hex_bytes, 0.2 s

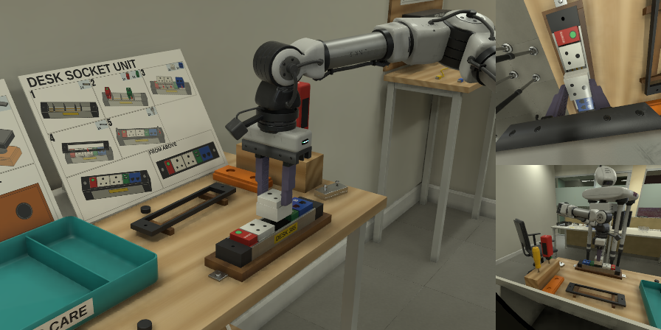R 49 389 889, -1 100 0, -78 -1 62, 40. Base. Camera 1281, 0 35 94, 100 -1 0

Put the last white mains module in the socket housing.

8037FE84E800800800B86800800800
